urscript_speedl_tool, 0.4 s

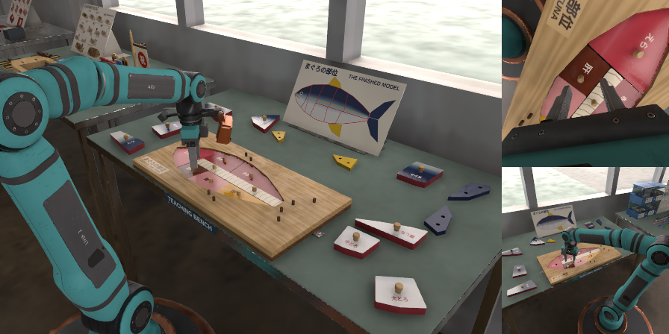R -183 603 1116, 0 100 0, 1 0 100, 50. Base. Camera 663, -1 49 87, 100 3 0

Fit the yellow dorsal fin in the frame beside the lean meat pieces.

speedl(in_tool([-0.161, 0.189, -0.012, 0.00, 0.00, 0.83]), a=5)
rq_move(119)
set_base([0.000, 0.000, 0.000])
